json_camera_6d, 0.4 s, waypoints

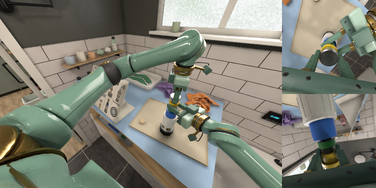R 157 53 461, -50 -39 78, -86 31 -40, 36. L 157 13 428, 2 78 62, -30 60 -74, 48. Base. Camera 1442, 0 -78 -63
{"right": {"position": [0.157, 0.053, 0.461], "rotation": [0.087, 0.867, 0.491, -0.864, 0.311, -0.396], "gripper": 0.036}, "left": {"position": [0.157, 0.013, 0.428], "rotation": [0.952, 0.178, -0.247, -0.304, 0.599, -0.740], "gripper": 0.048}, "base": [0.000, 0.000, 0.000]}

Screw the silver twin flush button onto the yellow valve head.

{"right": {"position": [0.158, 0.055, 0.462], "rotation": [0.089, 0.868, 0.488, -0.864, 0.311, -0.395], "gripper": 0.026}, "left": {"position": [0.155, 0.013, 0.429], "rotation": [0.521, 0.525, -0.674, -0.854, 0.332, -0.401], "gripper": 0.063}, "base": [0.000, 0.000, 0.000]}
